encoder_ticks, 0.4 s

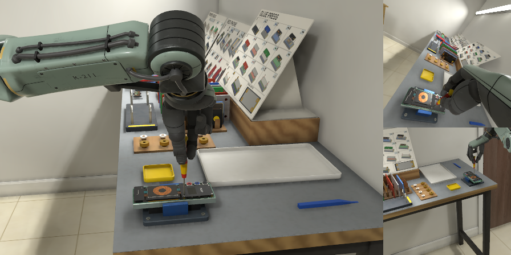R joints 41 24 76 44 -97 -84, 570 -227 136, 8 10 -99, 65 75 12, 0, tips 22 45 148, 31 67 150, 8 63 149, -14 50 70. Torso joints 824. Base. Camera 245 -787 425, 49 80 -35, 85 -52 0
2514,2317,2907,2553,946,1098,0,22,45,148,31,67,150,8,63,149,-14,50,70,824,0,0,2048

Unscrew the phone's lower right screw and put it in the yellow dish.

2478,2477,2632,2502,815,791,0,22,51,147,29,61,148,8,63,149,-14,51,70,824,0,0,2048
